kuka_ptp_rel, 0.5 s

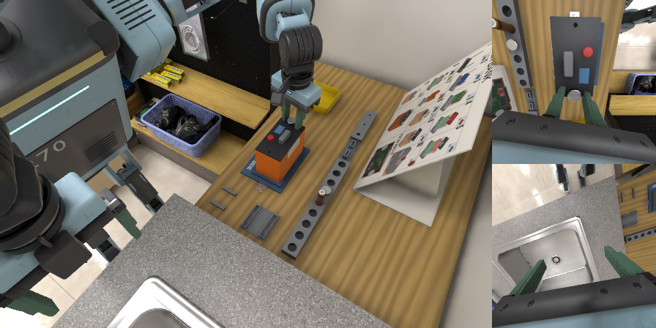R joints 136 26 -85 93 -67 103 -109, 461 -101 328, 0 0 -100, 0 100 0, 110. L joints -19 105 36 116 98 -79 119, 403 418 126, -1 0 -100, -99 10 1, 33. Torso joints 441. Base. Camera 701 -58 692, -42 42 -80, 76 65 -6

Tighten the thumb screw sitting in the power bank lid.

R: PTP_REL {A1 0.17, A2 0.03, A3 0.09, A4 0.01, A5 0.07, A6 0.10, A7 0.03}
L: PTP_REL {A1 1.37, A2 -0.01, A3 -1.07, A4 0.34, A5 0.07, A6 0.22, A7 39.76}
L: GRIP(12.1)
